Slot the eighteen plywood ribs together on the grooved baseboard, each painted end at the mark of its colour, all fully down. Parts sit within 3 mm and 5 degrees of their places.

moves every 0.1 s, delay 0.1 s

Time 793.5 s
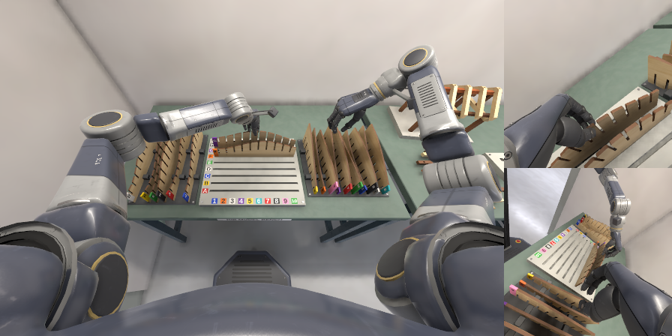C557 R576604363500600500400500500016t515532624i524562625m506563625r491540566l478539559e606574293 L502627382513599499486501401001t515461625i522445626m504445626r487448621l472449609e423566317 E500557

L499500499501497501500
L499500499501500501500
L498501498500502500500
hold
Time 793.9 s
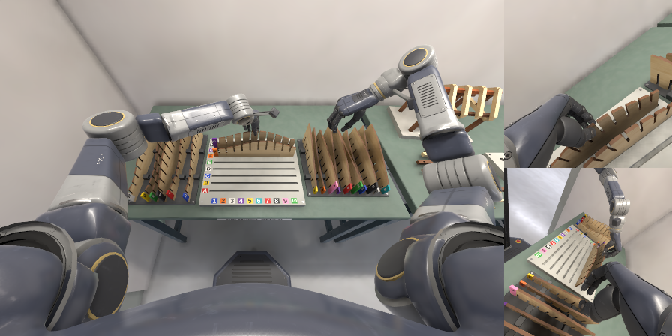C557 R576604363500600500400500500016t515532624i524562625m506563625r491540566l478539559e606574293 L502627382513599500488502401001t515461625i522444626m504445626r487448621l472449609e423566317 E500557

L499500499500501500500i498516493m500503498r502505497
hold
hold
Li498515494r500503498
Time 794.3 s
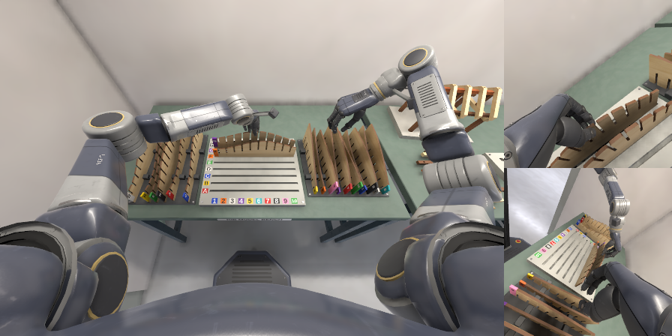C557 R576604363500600500400500500016t515532624i524562625m506563625r491540566l478539559e606574293 L502627382513599500487502401001t515461625i522445626m504446625r488448621l472449609e423566317 E500557

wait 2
L499501497
L500502496501499499500
L502503497
L503504498
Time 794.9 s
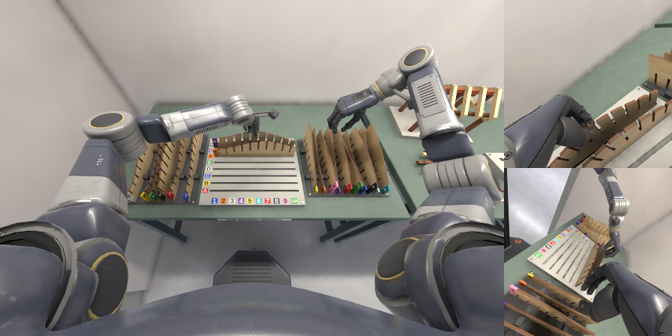C557 R576604363500600500400500500016t515532624i524562625m506563625r491540566l478539559e606574293 L502628382513599501487502401001t514461625i520444626m504445625r488448621l472449609e423567317 E500557

L501505498500500499500
L499507498500500497500
L497510498500500496500
L496511498500500496500
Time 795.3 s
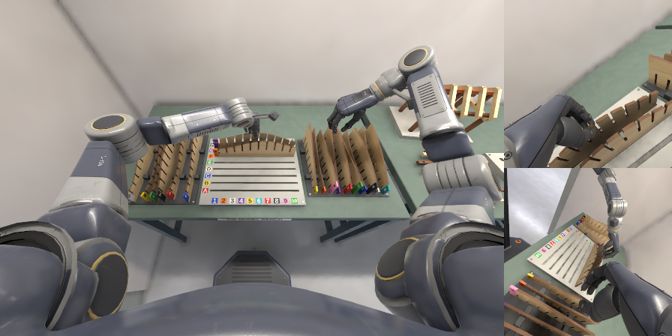C557 R576604363500600500400500500016t515532624i524562625m506563625r491540566l478539559e606574294 L503629382515599501488503401001t514461625i520445626m504445625r488448621l472449609e423568317 E500557

L497508498
L497506498
L497505499
hold
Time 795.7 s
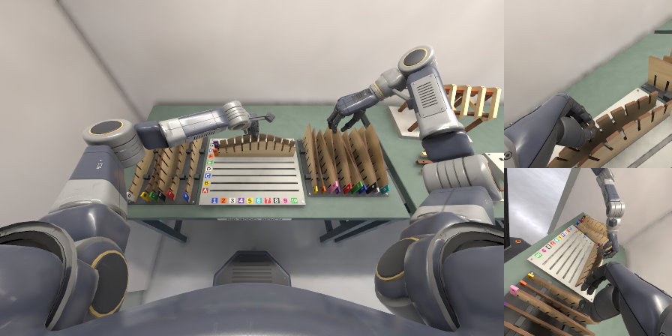C557 R576604363500600500400500500016t515532624i524562625m506563625r491540566l478539559e606574294 L502631382519598502488504401000t514460625i520445626m504445625r488448620l472449609e420571316 E500557

L497504499
Lt500479492r501502499
hold
hold
L498500498499500502500
